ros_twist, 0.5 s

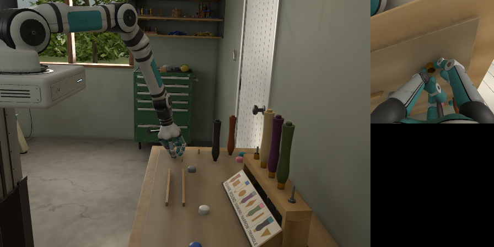R 467 493 881, 23 9 -97, 91 34 24, 39, tips 0 28 100, 17 -5 148, 16 22 147, -16 22 146, -17 -5 147. Base. Camera 494 -889 1418, 1 96 -27, 100 -1 3

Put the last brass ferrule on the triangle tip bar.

twist: {linear: {x: -0.001, y: -0.001, z: 0.008}, angular: {x: 0.00, y: 0.00, z: 0.00}}
gripper: {position: 0.039}
thumb: {thumb_x: 0.000, thumb_y: 0.000, thumb_z: -0.001}
index: {index_x: -0.012, index_y: 0.003, index_z: -0.005}
middle: {middle_x: 0.000, middle_y: 0.000, middle_z: 0.000}
ring: {ring_x: 0.000, ring_y: 0.000, ring_z: 0.000}
little: {little_x: 0.011, little_y: -0.001, little_z: -0.001}
cmd_vel: {linear: {x: 0.000, y: 0.000}, angular: {z: 0.000}}
